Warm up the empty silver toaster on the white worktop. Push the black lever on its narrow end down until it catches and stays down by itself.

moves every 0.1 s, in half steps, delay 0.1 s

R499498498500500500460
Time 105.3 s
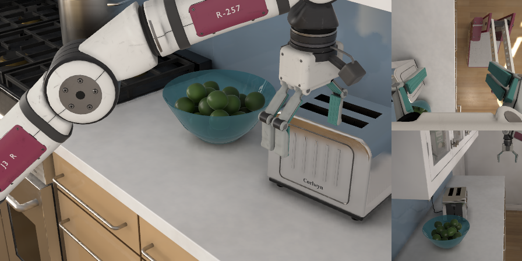C528 R539615467501600500424501436120e459590462

R500500513499496496460
R498502534498492488460
R497506558496486480460
R496508575493482473460
R498510585493480471460
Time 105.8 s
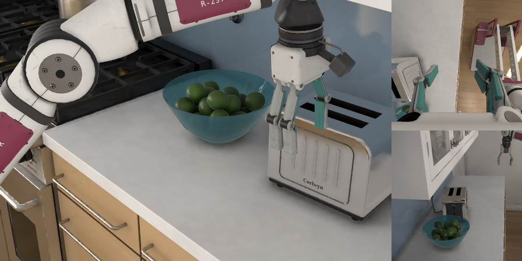C528 R539617476511599498429506430080e452584465

R496510587492478469460
R498512587492478469460
R496510587494478468460
R498510585495480470462
R498512587495480470500
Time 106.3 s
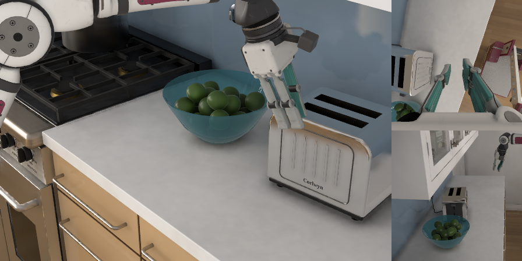C528 R539621499539592496448518417014e434573472

R499512589495478470500
R500512586495478470500
R500512586492478469500
R500512586493478471500
R500512586495480470500
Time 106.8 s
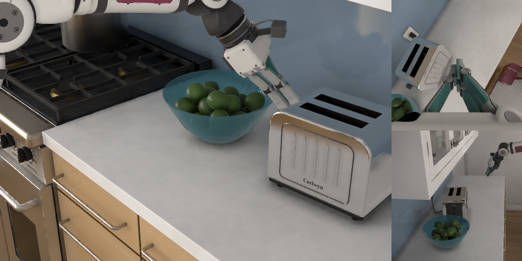C528 R539625524563578500472523407000e426571479

R500514586495480470500
R499514584493478471500
R502514585493478471500
R502516585495478470500
R504518585495480470500
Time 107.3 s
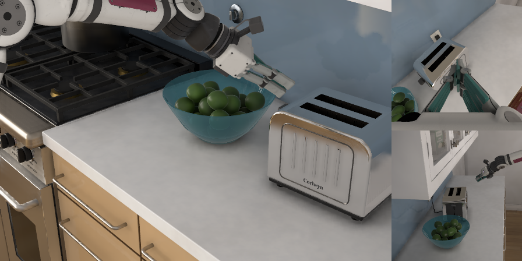C528 R540629548581558510497521402000e423573489

R504516585494480468500e488526567
R505516587494478468500e484534574
R507516580495480470500e478542583
R505516574494482475500e476548583
R506516572494482475500e490546568
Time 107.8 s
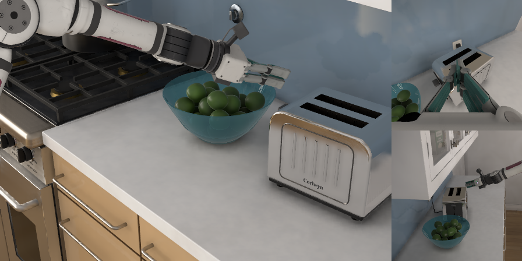C528 R542635573591534525522512403000e418583512

R507516573493480473500
R510518577495480470500
R510520572495480472500
R512520565497482476500
R511514547498486482500
